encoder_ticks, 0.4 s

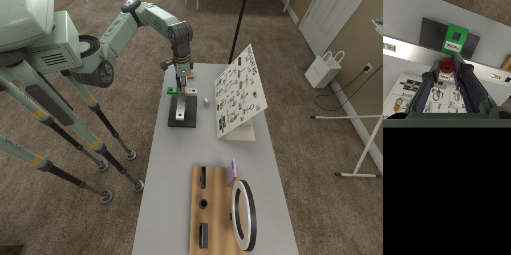R joints -54 99 72 131 72 97 108, 558 -77 908, 0 0 -100, 13 99 0, 26. Torso joints 614. Base. Camera 364 -641 1475, 22 50 -84, 92 -38 2
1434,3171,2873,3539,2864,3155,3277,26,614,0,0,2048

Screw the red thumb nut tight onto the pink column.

1442,3150,2864,3540,2874,3176,3792,0,614,0,0,2048
